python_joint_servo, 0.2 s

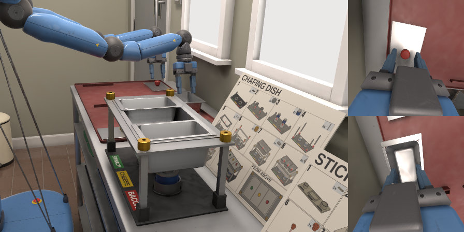R joints -8 62 41 -18 -104 93, 731 -194 91, 0 -30 -95, -100 0 0, 52. L joints 5 59 43 18 -102 -90, 727 202 66, 0 -29 -96, -100 -1 0, 49. Torso joints 561. Base. Camera 149 -1597 490, 33 89 -32, 94 -34 4
right.servo_j([-0.136, 1.086, 0.711, -0.312, -1.822, 1.629])
right.gripper.move(0.052)
left.servo_j([0.081, 1.030, 0.749, 0.306, -1.788, -1.579])
left.gripper.move(0.049)
torso.move(0.561)
base.move(0.000, 0.000, 0.000)

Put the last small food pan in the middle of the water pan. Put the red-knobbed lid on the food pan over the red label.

right.servo_j([-0.135, 1.082, 0.718, -0.311, -1.823, 1.627])
left.servo_j([0.081, 1.029, 0.750, 0.305, -1.788, -1.577])
base.move(0.000, 0.000, 0.001)
